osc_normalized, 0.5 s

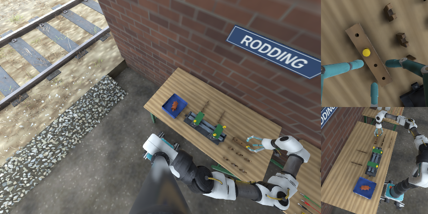R 530 -583 111, -4 6 -100, -50 86 7, 51, tips 0 -32 200, 27 16 199, -28 16 199. Base. Camera 22 21 1120, 29 23 -93, 61 -79 -1

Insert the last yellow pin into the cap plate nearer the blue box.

[0.002, -0.090, -0.036, 0.000, 0.000, 0.000, 0.42, 0.000, 0.000, 0.000, 0.000, 0.000, 0.000, 0.000, 0.000, 0.000, 0.000, 0.000, 0.000]
